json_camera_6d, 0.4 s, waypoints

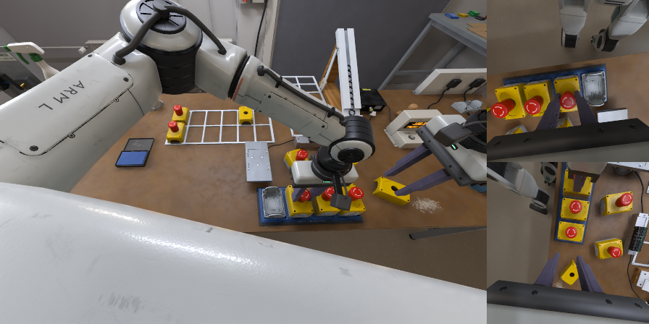R 393 51 414, 0 54 84, -3 -84 54, 43. L 177 103 484, 1 54 84, -100 3 -1, 35. Base. Head 13 57. Camera 545, 0 -54 -84
{"right": {"position": [0.393, 0.051, 0.414], "rotation": [-1.000, 0.024, -0.014, -0.028, -0.843, 0.537], "gripper": 0.043}, "left": {"position": [0.177, 0.103, 0.484], "rotation": [0.033, 0.842, -0.539, -0.999, 0.031, -0.012], "gripper": 0.035}, "base": [0.000, 0.000, 0.000], "head": [0.218, 1.000]}

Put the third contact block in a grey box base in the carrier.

{"right": {"position": [0.393, 0.051, 0.415], "rotation": [-1.000, 0.024, -0.015, -0.028, -0.843, 0.537], "gripper": 0.043}, "left": {"position": [0.177, 0.096, 0.474], "rotation": [0.039, 0.837, -0.546, -0.999, 0.031, -0.024], "gripper": 0.025}, "base": [0.000, 0.000, 0.000], "head": [0.218, 0.999]}
